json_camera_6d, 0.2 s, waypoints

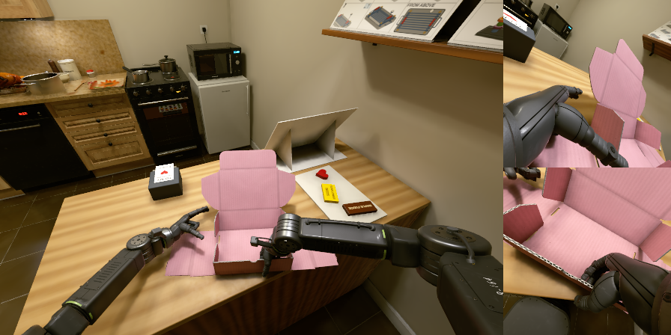R 37 305 611, -23 96 16, -3 -17 98, 25, tips 12 20 105, 19 59 105, 5 57 104, -8 34 56, -18 33 50. L -159 195 700, 98 11 16, 6 59 -80, 81, tips 30 26 95, 20 -107 94, 3 -111 100, -8 -31 49, -18 -32 45. Base. Head -4 39. Camera 1485, 0 -78 -63
{"right": {"position": [0.037, 0.305, 0.611], "rotation": [-0.974, -0.217, -0.068, -0.030, -0.170, 0.985], "gripper": 0.025, "thumb": [0.012, 0.020, 0.105], "index": [0.019, 0.059, 0.105], "middle": [0.005, 0.057, 0.104], "ring": [-0.008, 0.034, 0.056], "little": [-0.018, 0.033, 0.050]}, "left": {"position": [-0.159, 0.195, 0.700], "rotation": [0.183, -0.800, -0.572, 0.065, 0.590, -0.805], "gripper": 0.081, "thumb": [0.030, 0.026, 0.095], "index": [0.020, -0.107, 0.094], "middle": [0.003, -0.111, 0.100], "ring": [-0.008, -0.031, 0.049], "little": [-0.018, -0.032, 0.045]}, "base": [0.000, 0.000, 0.000], "head": [-0.067, 0.680]}

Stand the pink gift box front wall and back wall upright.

{"right": {"position": [0.038, 0.309, 0.615], "rotation": [-0.973, -0.222, -0.063, -0.027, -0.160, 0.987], "gripper": 0.033, "thumb": [0.012, 0.024, 0.104], "index": [0.019, 0.059, 0.105], "middle": [0.006, 0.080, 0.108], "ring": [-0.008, 0.032, 0.053], "little": [-0.018, 0.033, 0.050]}, "left": {"position": [-0.124, 0.194, 0.703], "rotation": [0.184, -0.801, -0.570, 0.067, 0.589, -0.805], "gripper": 0.081, "thumb": [0.029, 0.027, 0.094], "index": [0.020, -0.107, 0.094], "middle": [0.003, -0.111, 0.100], "ring": [-0.009, -0.032, 0.049], "little": [-0.017, -0.032, 0.046]}, "base": [0.000, 0.000, 0.000], "head": [-0.067, 0.681]}
